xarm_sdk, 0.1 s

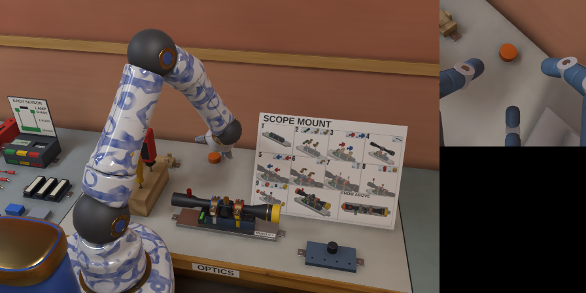R 572 -119 171, 71 28 -64, 30 -95 -9, 68, tips 0 -42 146, 37 21 147, -36 21 146. Base. Camera -491 -384 915, 80 19 -57, 22 -98 -3
arm.set_servo_cartesian([571.9, -118.9, 171.4, -172.0, -49.7, 11.2])
arm.set_gripper_position(406)
arm.move_thumb(0.0, -42.0, 146.5)
arm.move_index(36.6, 20.6, 146.5)
arm.move_middle(-36.1, 21.0, 146.2)
base.move(0.0, 0.0, 0.0)

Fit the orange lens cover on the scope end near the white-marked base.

arm.set_servo_cartesian([618.9, -103.8, 145.2, -201.6, -59.6, 44.7])
arm.set_gripper_position(409)
arm.move_thumb(0.0, -42.7, 146.2)
arm.move_index(36.2, 20.9, 146.0)
arm.move_middle(-36.4, 21.1, 146.2)
base.move(0.1, -0.1, 0.0)
